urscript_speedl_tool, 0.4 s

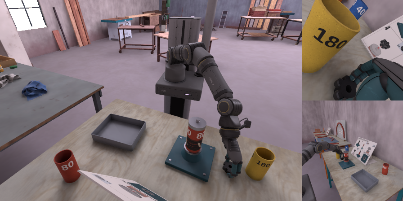R 275 508 344, 0 100 0, -8 0 -100, 35, tips 13 15 104, 18 61 105, 3 64 105. Base. Camera 532, -1 54 84, 100 1 0

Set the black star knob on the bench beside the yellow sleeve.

speedl(in_tool([-0.001, 0.000, -0.002, 0.00, 0.00, 0.02]), a=5)
rq_move(131)
set_thumb([-0.003, -0.051, 0.011])
set_index([0.000, 0.029, 0.005])
set_middle([0.000, 0.026, 0.005])
set_base([0.000, 0.000, 0.000])
